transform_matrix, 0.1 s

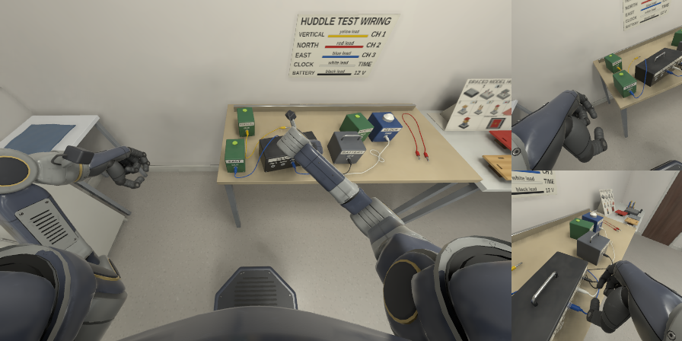R 565 -202 177, 42 8 -91, 18 -98 0, 9, tips 17 30 106, 18 64 108, 6 44 74, -10 40 66, -22 39 59. L 373 298 308, 0 -34 -94, -100 0 0, 9, tips 18 -30 106, 18 -64 108, 6 -43 74, -10 -40 66, -22 -39 60. Base. Camera 106 0 700, 58 -1 -81, -2 -100 0
right matrix: 0.890 0.185 0.417 0.565 0.166 -0.983 0.081 -0.202 0.425 -0.002 -0.905 0.177; gripper: 0.009; thumb: 0.017 0.030 0.106; index: 0.018 0.064 0.108; middle: 0.006 0.044 0.074; ring: -0.010 0.040 0.066; little: -0.022 0.039 0.059
left matrix: 0.001 -1.000 0.000 0.373 -0.939 -0.001 -0.343 0.298 0.343 0.000 -0.939 0.308; gripper: 0.009; thumb: 0.018 -0.030 0.106; index: 0.018 -0.064 0.108; middle: 0.006 -0.043 0.074; ring: -0.010 -0.040 0.066; little: -0.022 -0.039 0.060
base: 0.000 0.000 0.000

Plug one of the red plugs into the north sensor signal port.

right matrix: 0.890 0.184 0.417 0.565 0.166 -0.983 0.080 -0.202 0.424 -0.002 -0.905 0.177; index: 0.017 0.063 0.108; little: -0.021 0.039 0.059
left matrix: 0.001 -1.000 0.001 0.373 -0.939 -0.001 -0.343 0.299 0.343 -0.001 -0.939 0.307; index: 0.017 -0.064 0.108; middle: 0.006 -0.044 0.073; little: -0.021 -0.039 0.059
base: 0.001 -0.002 0.000
